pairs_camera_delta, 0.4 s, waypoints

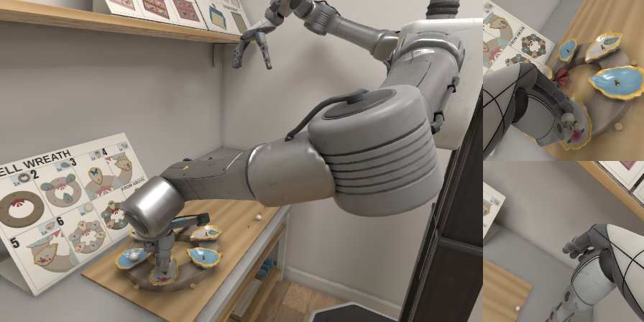R 35 -326 947, -3 94 35, -87 -19 45, 104, tips 9 -10 133, 25 112 135, 7 113 135, -11 113 131. L -176 230 632, -3 94 35, 36 33 -87, 10, tips 16 -37 134, 26 -63 135, 7 -62 135, -12 -46 60. Base. Camera 1336, 3 -94 -35

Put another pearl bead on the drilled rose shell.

R: position x=+0 y=+0 z=+0 | L: position x=+0 y=+11 z=+4 rotation rx=+0.0 ry=+0.0 rz=+0.1 grip=-10 thumb thumb_x=+0 thumb_y=-8 thumb_z=-2 index index_x=-1 index_y=+5 index_z=-2 middle middle_x=+0 middle_y=+3 middle_z=-1 ring ring_x=+0 ring_y=+0 ring_z=+0 | base forward=+0 left=+0 turn_left=+0.0
